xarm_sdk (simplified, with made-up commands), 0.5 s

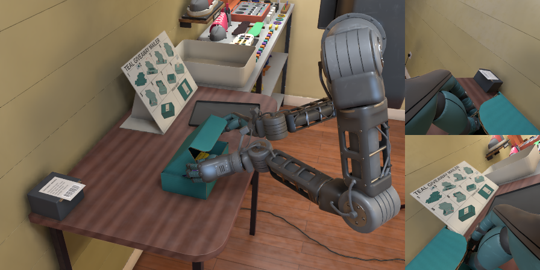R 425 -110 960, 85 31 -42, 34 -94 -1, 1, tips 16 39 124, 21 56 125, 4 54 125, -12 54 120. L 436 103 960, 81 -41 -43, -46 -89 0, 0, tips 15 -40 124, 18 -54 125, 4 -53 125, -12 -52 120. Base. Camera 71 1099 1741, 26 -80 -54, -95 -30 -2
right.set_servo_cartesian([425.2, -109.6, 959.5, -179.1, -65.1, 19.2])
right.set_gripper_position(7)
right.move_thumb(15.9, 38.9, 124.0)
right.move_index(21.3, 55.6, 125.3)
right.move_middle(4.4, 53.9, 125.4)
right.move_ring(-11.9, 53.8, 120.0)
left.set_servo_cartesian([435.8, 103.4, 960.0, -179.4, -64.8, -27.7])
left.set_gripper_position(0)
left.move_thumb(15.2, -39.7, 123.5)
left.move_index(18.0, -54.4, 125.2)
left.move_middle(4.2, -53.5, 124.7)
left.move_ring(-11.9, -51.6, 119.9)
base.move(0.0, 0.0, 0.0)

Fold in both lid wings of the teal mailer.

right.set_servo_cartesian([426.7, -108.3, 957.9, -178.8, -64.8, 19.6])
right.set_gripper_position(196)
right.move_thumb(14.9, 29.1, 123.9)
right.move_index(21.1, 69.0, 125.3)
right.move_middle(4.4, 64.6, 125.3)
right.move_ring(-11.9, 64.4, 120.9)
left.set_servo_cartesian([437.1, 99.9, 957.7, -179.9, -64.5, -28.0])
left.move_thumb(16.3, -57.1, 116.4)
left.move_index(19.4, -37.6, 118.2)
left.move_middle(4.5, -47.8, 121.9)
left.move_ring(-12.0, -51.7, 119.9)
base.move(0.0, -0.1, 0.0)
